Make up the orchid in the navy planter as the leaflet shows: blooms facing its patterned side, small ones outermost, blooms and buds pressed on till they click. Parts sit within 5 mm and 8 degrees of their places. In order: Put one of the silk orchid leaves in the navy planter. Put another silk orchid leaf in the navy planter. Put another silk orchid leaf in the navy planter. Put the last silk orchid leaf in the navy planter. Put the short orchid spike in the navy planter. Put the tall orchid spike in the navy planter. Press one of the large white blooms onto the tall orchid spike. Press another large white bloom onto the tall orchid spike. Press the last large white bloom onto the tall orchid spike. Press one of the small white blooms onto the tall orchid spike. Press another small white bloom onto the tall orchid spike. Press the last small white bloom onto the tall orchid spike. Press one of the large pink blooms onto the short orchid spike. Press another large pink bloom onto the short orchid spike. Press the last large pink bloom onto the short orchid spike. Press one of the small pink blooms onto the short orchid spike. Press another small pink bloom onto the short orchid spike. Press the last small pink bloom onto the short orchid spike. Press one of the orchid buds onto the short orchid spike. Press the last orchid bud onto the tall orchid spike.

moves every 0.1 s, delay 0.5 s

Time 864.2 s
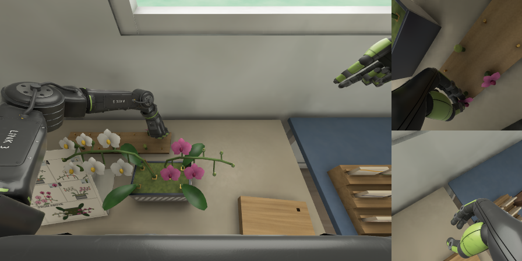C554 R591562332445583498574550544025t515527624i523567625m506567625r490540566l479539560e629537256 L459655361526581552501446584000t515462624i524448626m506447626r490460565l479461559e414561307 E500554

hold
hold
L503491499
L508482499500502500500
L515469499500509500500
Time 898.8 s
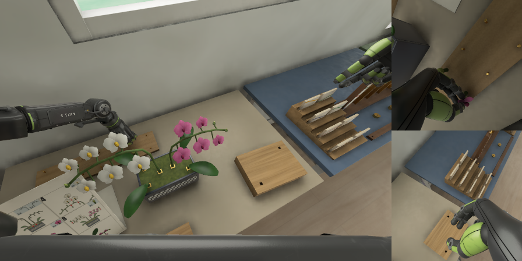C554 R591562332445583498574550544025t515527624i523567625m506567625r490540566l479539560e629537257 L420655353501582557464447577002t515462624i524444626m506446626r490460566l479461560e388561289 E500554

L500497500i500503500r500499498l501499498
L500492500r500499498
L499487500
L499485500
L499489499
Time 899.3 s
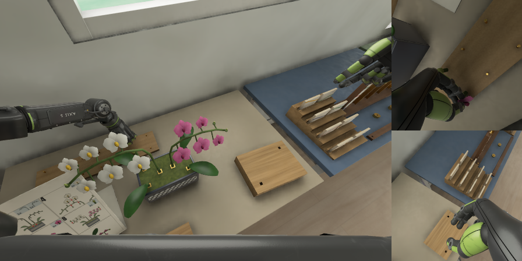C554 R591562332445583498575550544025t515527624i523567625m506567625r490540566l479539560e629537257 L420655353501582557464447577000t515462624i523445625m507447625r490460563l479461557e388561289 E500554

hold
hold
L500499499
hold
L502494498
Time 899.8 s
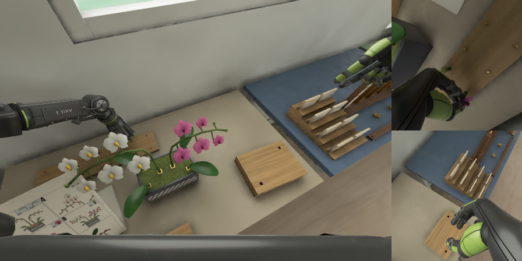C554 R591562332445583498574550544025t515527624i523567625m506567625r490540566l479539560e629537257 L420651353501582558464447576000t515461624i524446626m507448626r490459561l479460556e387559288 E500554

L504486497
L508473496500505500500e498484500
L513460496500514500500
L516454496500523500500
L517456496500530500500
L517458497501534500500
L518460498500535499500
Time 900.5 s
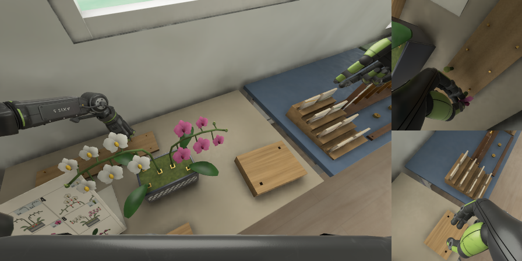C554 R591562332445583498575550544025t515527624i523567625m506567625r490540566l479539560e629537256 L421648353501582557464447577000t515461624i524446626m507448626r490459561l479460556e386557288 E500554

L520462499500535499500t499496499m499503498l500500499
L522463500500534500500
L523463500501535500500
L525464500500535500500e517482513
L527466500500535499500
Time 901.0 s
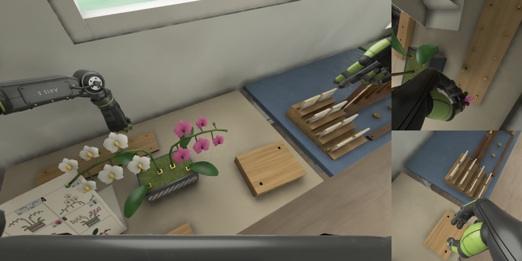C554 R591563332445583498574550544025t515527624i523567625m506567625r490540566l479539560e629538257 L430626351526581552500446584000t515461624i524446626m507448626r490459561l479460556e385547287 E500554

L529467501500534499500
L531468501500534499500
L533471501500535500500
L535473500500535500500
L537475500500535499500
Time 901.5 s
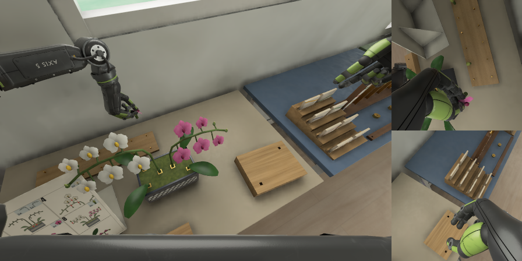C554 R591563332445583498575550544025t515527624i523567625m506567625r490540566l479539560e629538256 L443606350552581526551446567000t515462624i524446626m506448625r490459561l479460555e391539292 E500554

L539478500500535499500
L541481499500535499500
L542484498500534499500
L543488497500534499500m500502499e544492511
L544492495500535499500
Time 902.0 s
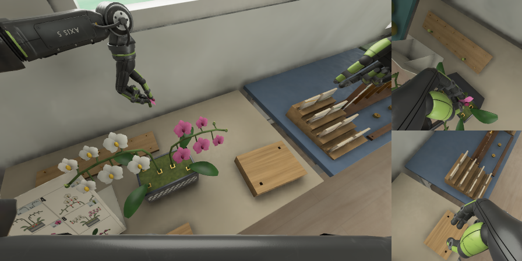C554 R591562332445583498575550544025t515527624i523567625m506567625r490540566l479539560e629537256 L460590349558581489581446524000t515462624i524446626m506448625r490459561l479460555e405533301 E500554

L545496493500535499500
L545501491500535499500
L545506488500535499500
L543512483500531499500
L542519477500524500500
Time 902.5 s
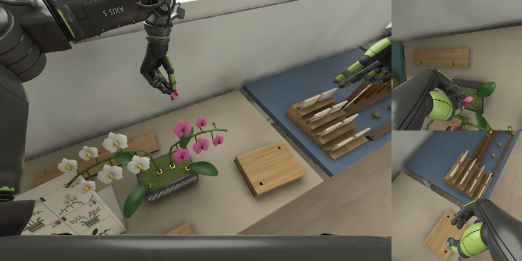C554 R591562332445583498575550544025t515527624i523567625m506567625r490540566l479539560e629537256 L482581347540580455578445471000t515462624i524446626m506448625r490459561l479460555e426528309 E500554

L533522477500515500500
L519520483
L507513490501501499500
L500506495
hold
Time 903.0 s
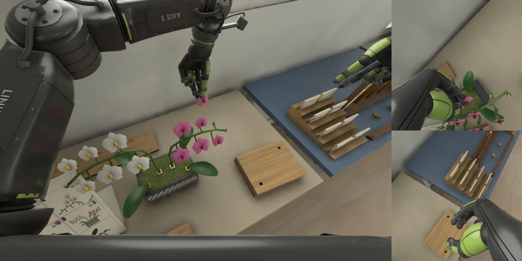C554 R590563332445583498574550544025t515527624i523567625m506567625r490540566l479539560e629537256 L505583342506579439545444431000t515461624i524446626m506448625r490459561l479460555e448530311 E500554

hold
hold
hold
hold
L498499499
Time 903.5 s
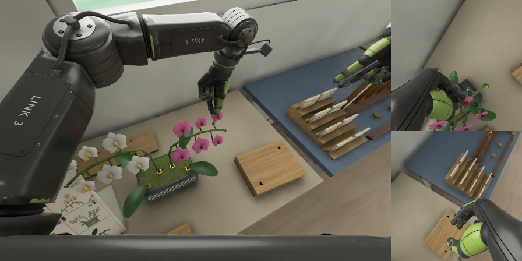C554 R590562332445583498574550544025t515527624i523567625m506567625r490540566l479539560e628537257 L515592334497580439535444425000t515461624i524446626m506448625r490459561l479460555e454534312 E500554

L497499499
hold
hold
hold
L500500499499499500500
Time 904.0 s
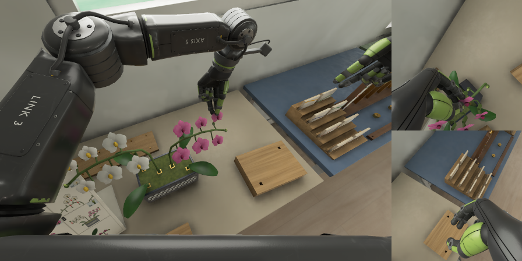C554 R590562332445583498574550544025t515527624i523567625m506567625r490540566l479539560e629537257 L515592334498580439535444425000t515461624i524446626m506448625r490459561l479460555e454534312 E500554

L500502499499497500500
L500504499499497500500
L500504500499497500500
L499503499
L498503498
L497504498
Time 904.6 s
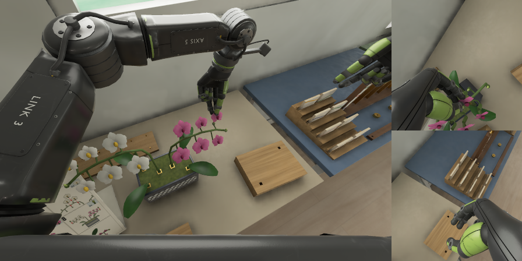C554 R590562332445583498574550544025t515527624i523567625m506567625r490540566l479539560e629537257 L515592334498579439536443426000t515461625i524446626m506448625r490459561l479460555e454534312 E500554

L497505498
L498506498e499509501
L499506499e500511501
L499504499e502509501
hold
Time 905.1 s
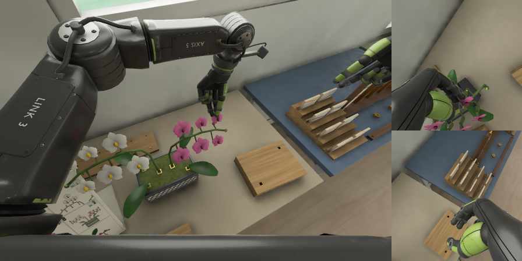C554 R590562332445583498574550544025t515527624i523567625m506567625r490540566l479539560e629537257 L515594334500578438539443428000t515461624i524446626m506448625r490459561l479460555e455536312 E500554

hold
hold
L499502498t502489496i499504498m500503498
L499504499t503482493i498507497m499507497r500499499
L499506498t503476490i498510496m499509496r500499498l500499498
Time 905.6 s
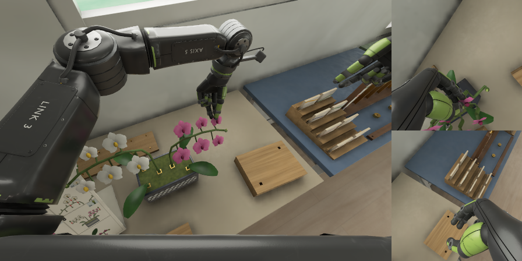C554 R590562332445583498574550544025t515527624i523567625m506567625r490540566l479539560e629537257 L515597334501578438539443428000t515462625i524447626m506448625r490459561l479460555e454539313 E500554

L498508498i498509496r500500497
L498509498500500500500t503477490r500499497l500499498
L498510498m500506497l500499498
L498512497i498508496m500507495r499499498
L499513497
L499513496
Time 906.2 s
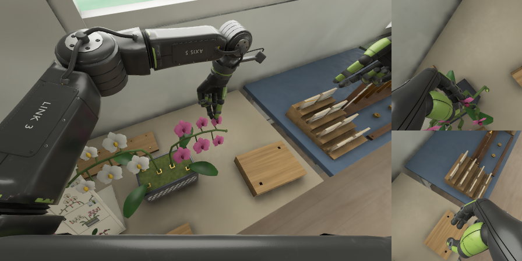C554 R590562332445583498574550544025t515527624i523567625m506567625r490540566l479539560e628537257 L515598335501579438539443428000t515462624i523449625m506450625r490459560l479460554e454540313 E500554

hold
L499508495
L499504495
L499500496
L498496496
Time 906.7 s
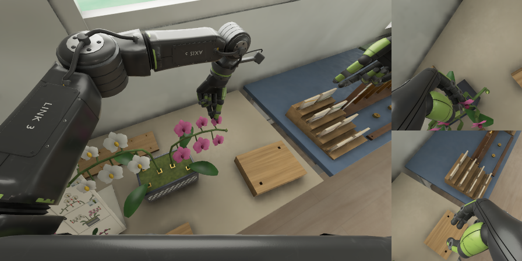C554 R590562332445583498575550544025t515527624i523567625m506567625r490540566l479539560e629537257 L515599336501579439539443428000t514465625i523452623m507453623r490458557l478458552e455540313 E500554

L496492496500500499500t503476491m498507496r500499499
L495492497500500498500
L496494498501500498500t502479492i497510496m497510495
hold
hold
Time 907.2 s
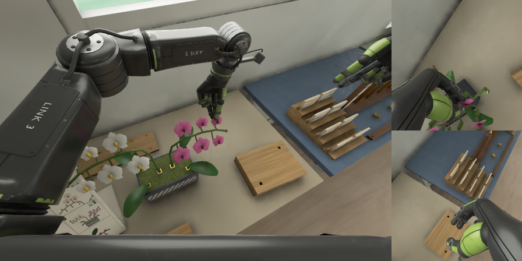C554 R590562332445583498574550544025t515527624i523567625m506567625r490540566l479539560e629537257 L515598335501578438539443428000t514464624i523451624m508451623r490458556l478458551e454540313 E500554

hold
L499501499
L499503499t502484494i498508496m501507496
Lt501495499i499503499m501502499
L498501499t500501500i500499500m500499500
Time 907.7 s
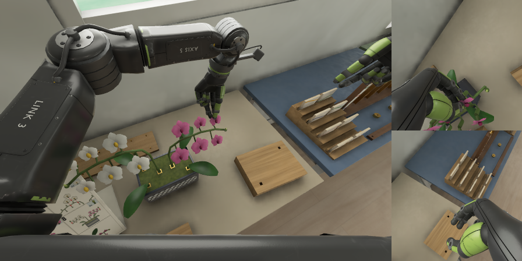C554 R590562332445583498574550544025t515527624i523567625m506567625r490540566l479539560e629537257 L514596334503579438538442428000t514462624i524449625m506450624r490457556l478458551e452539313 E500554

Lt499503499i500496500m499496500
Lt499504499i500494500m499494500
Lt500507499i501489500m500488501r500502504l501502503
Lt501504501m501490502r500501503l500501503
Lm502493502r500502507l501502506
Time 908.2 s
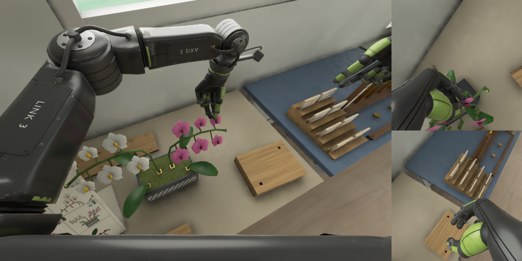C554 R590562332445583498574550544025t515527624i523567625m506567625r490540566l479539560e629537257 L514597334503579439538442428000t514463625i523449625m505452623r490457556l478458551e452539313 E500554

L500498499t501504500i500493501m502492501r500500504l500501503
L500493503r500500504l500500503
L498487508r500500502l500500502
L491480511t500502500r500500502
L483476511500501500500r500500502
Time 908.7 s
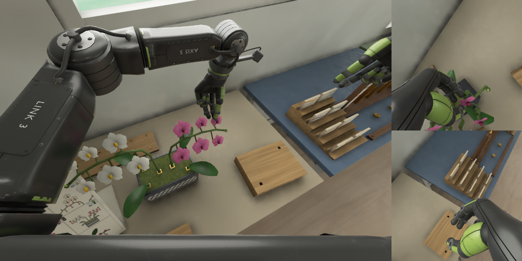C554 R590562332445583498574550544025t515527624i523567625m506567625r490540566l479539560e629537257 L514597334502579438538442428015t514469624i524439625m504441624r490459559l478460553e451539313 E500554

L467481506502504499500r500500502l501500501
L453490500504507499500r500501501
L447501496506509498500r500501501
L447510495507511498500
L450516495507512498500
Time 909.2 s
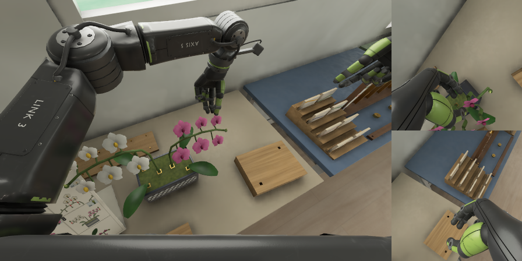C554 R590562332445583498574550544025t515527624i523567625m506567625r490540566l479539560e629537257 L513594337502579438538442428025t515473624i524433626m506433625r490459564l478460558e452537313 E500554

L452520496506512498500
L454524496506512497500
L454527496506512497500
L455528496507512497500
L457530496507512496500
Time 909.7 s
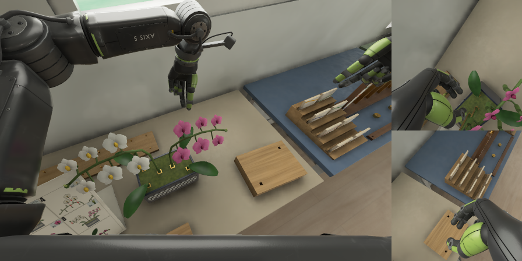C554 R590562332445583498574550544025t515527624i523567625m506567625r490540566l479539560e629537257 L490590339497584445526448419026t515474624i524433626m506433625r490460566l479460559e428534311 E500554

L459533496506512496500
L460535497506512496500e466516472
L461536497506511495500
L463537497506511495500
L465539498506512495500
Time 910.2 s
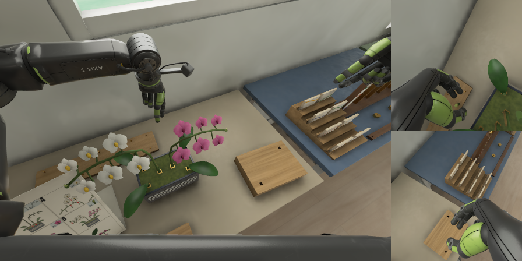C554 R591562332445583498574550544025t515527624i523567625m506567625r490540566l479539560e629537256 L465604338490590457505458409026t515474624i524433626m506433625r490460566l479460559e402541301 E500554

L467541498505511495500
L470543497504508496500
L475542497503506497500
L484533497
L491522498
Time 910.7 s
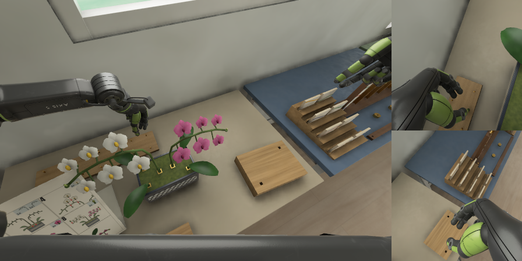C554 R591562332445583498574550544025t515527624i523567625m506567625r490540566l479539560e629537257 L446621338490594469484467407026t515474624i524433626m506433625r490460566l479460559e383550286 E500554

L497511498
hold
L500499499
hold
hold
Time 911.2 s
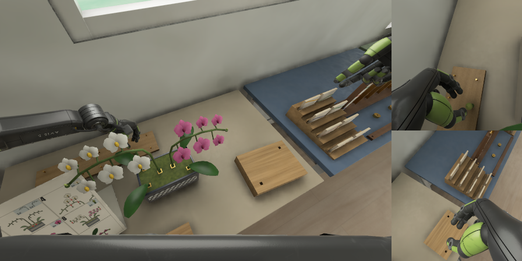C554 R591562332445583498575550544025t515527624i523567625m506567625r490540566l479539560e629537257 L431644337492597477467476409026t515474624i524433626m506433625r490460566l479460559e377559276 E500554

hold
hold
L500499500
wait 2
L500499499
hold
L499502498
L498507497
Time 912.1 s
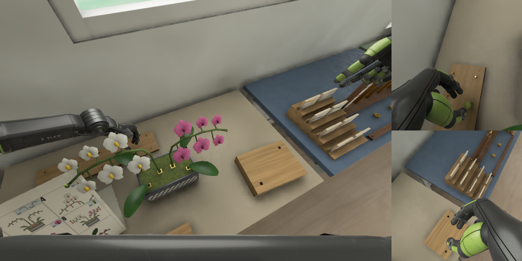C554 R591562332445583498575550544025t515527624i523567625m506567625r490540566l479539560e629537257 L430648337492597477467476409026t515474624i524433626m506433625r490460566l479460559e378560276 E500554

L497512496
L497515495
L497515495
L498512496
L499508497e501501501
Le501498502
hold
